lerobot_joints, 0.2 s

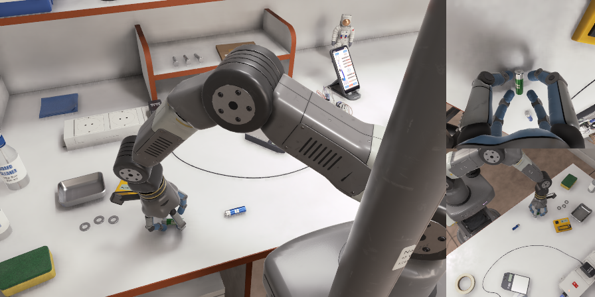R joints -51 55 84 -20 46 129, 336 297 19, 14 -22 -97, 43 -86 26, 37, tips 0 -25 123, 25 0 123, 0 25 123, -25 0 123. Torso joints 177. Camera -201 340 662, 73 -23 -64, -31 -95 -1
{"j1.pos": -50.7, "j2.pos": 55.4, "j3.pos": 84.4, "j4.pos": -20.1, "j5.pos": 46.3, "j6.pos": 128.6, "grip.pos": 29, "thumb_x.pos": 0.0, "thumb_y.pos": -25.4, "thumb_z.pos": 123.4, "index_x.pos": 24.6, "index_y.pos": 0.0, "index_z.pos": 122.8, "middle_x.pos": 0.0, "middle_y.pos": 24.6, "middle_z.pos": 122.8, "ring_x.pos": -24.6, "ring_y.pos": 0.0, "ring_z.pos": 122.8, "t1.pos": 177.0}

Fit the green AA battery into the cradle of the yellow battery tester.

{"j1.pos": -50.6, "j2.pos": 55.8, "j3.pos": 84.4, "j4.pos": -20.2, "j5.pos": 46.0, "j6.pos": 128.7, "grip.pos": 29, "thumb_x.pos": 0.0, "thumb_y.pos": -24.7, "thumb_z.pos": 123.4, "index_x.pos": 24.9, "index_y.pos": 0.0, "index_z.pos": 122.9, "middle_x.pos": 0.0, "middle_y.pos": 24.9, "middle_z.pos": 122.9, "ring_x.pos": -24.9, "ring_y.pos": 0.0, "ring_z.pos": 122.9, "t1.pos": 177.0}
